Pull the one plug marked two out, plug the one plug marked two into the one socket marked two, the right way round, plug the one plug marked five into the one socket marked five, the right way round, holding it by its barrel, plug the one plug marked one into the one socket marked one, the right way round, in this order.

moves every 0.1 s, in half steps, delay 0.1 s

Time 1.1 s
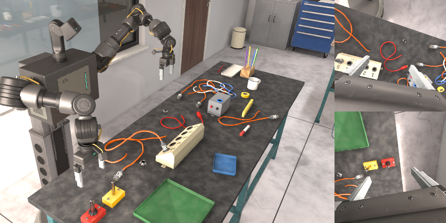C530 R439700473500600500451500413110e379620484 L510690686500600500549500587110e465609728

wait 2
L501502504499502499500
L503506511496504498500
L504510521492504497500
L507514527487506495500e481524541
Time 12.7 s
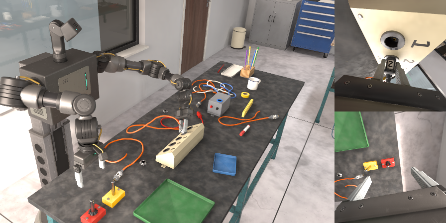C530 R439700473500600500451500413110e379620484 L536751627495569428559444442033e492690716

hold
hold
hold
R500500500 L501498504
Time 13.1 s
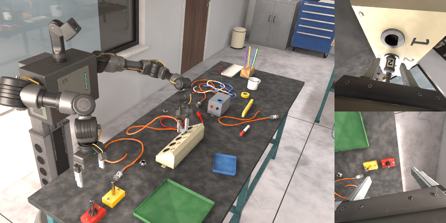C530 R439700473500600500451500413110e379620484 L536751627495569428559444442055e492690716

L502480517
L504456530
L502430528
L500412520
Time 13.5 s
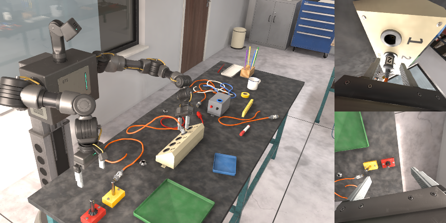C530 R439700473500600500451500413110e379620484 L537746630495569428559444442055e491688719

L501402507
L499402496
L499410493
L499424493
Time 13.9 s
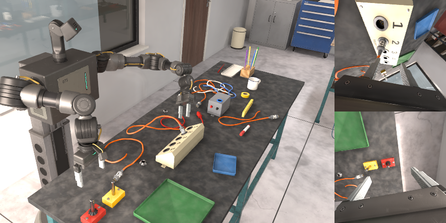C530 R439700473500600500451500413110e379620484 L537727632495569428559444442055e491680721

L499454496
hold
hold
hold
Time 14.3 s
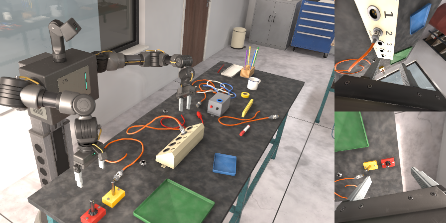C530 R439700473500600500451500413110e379620484 L536716632495569428559444442055e493675720

L500500500
B499500500
B492500498
B480500494
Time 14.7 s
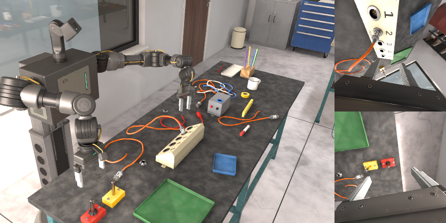C530 R439700473500600500451500413110e378620485 L536716632495569428559444442055e492675721

B467500490
B454501487
B446501485
B441501484
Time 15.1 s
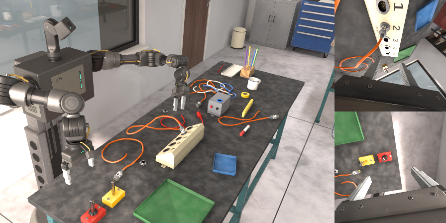C530 R424700477499600500449500414110e363620491 L526717633492569428557444440055e483675723

B442501485
B445501485
B452501487
B462500490
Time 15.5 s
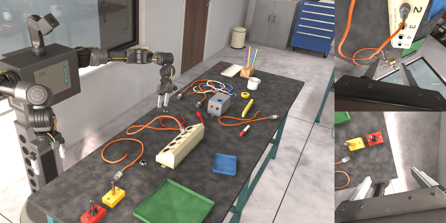C530 R390700489500600500444500417110e329620506 L500716639489569429554444437055e463675732

B475500494
B489500497
hold
hold
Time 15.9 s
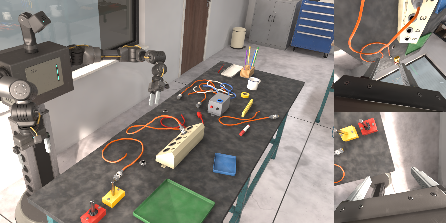C530 R379699494500600500443500418110e322620510 L492715642488569429553444436055e458675734

hold
hold
hold
hold
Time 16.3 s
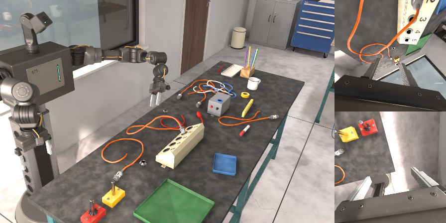C530 R381700493500600500443500418110e322620510 L493716641488569429553444436055e458676734

hold
hold
hold
hold
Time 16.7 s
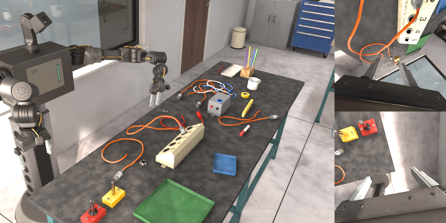C530 R381700493500600500443500418110e322620510 L493716641488569429553444436055e458675734

L484502469500498503500
L472508436503496506500
L461514410504494510500
L457514397504490513500
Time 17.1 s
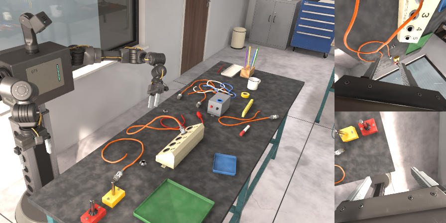C530 R380700494500600500443500418110e322620510 L490717635487569429555445437055e460677730

L453516396504490516500
L451516397505488517500
L455518401505488517500
L455520399507488519500
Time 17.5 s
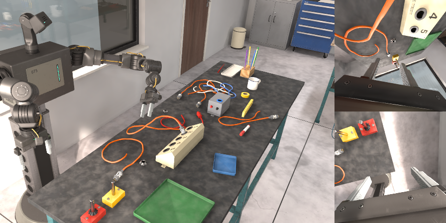C530 R381700493500600500443500418110e322620510 L480721611484571431567456440055e464683710

L455522399507486519500
L453524396508486517500
L454530400508486517500
L455532401507486519500
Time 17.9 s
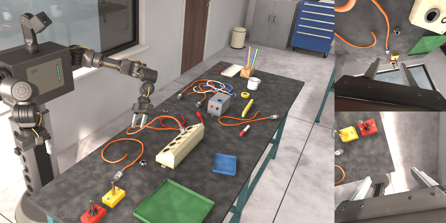C530 R381700493500600500443500418110e322620510 L471725591481572433576467444055e464686695

L455538404508484520500
L458542407510484519500
L459550409510486519500
L461558413508486517500
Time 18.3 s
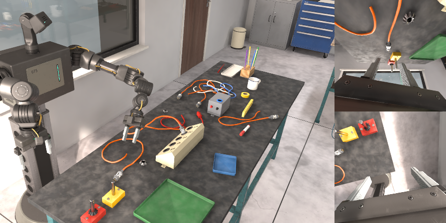C530 R381700493500600500443500418110e322620510 L462733570478573435586482451055e461690673

L466568424508486517500
L470574437507486516500
L480570456504490510500
L488560473503494506500
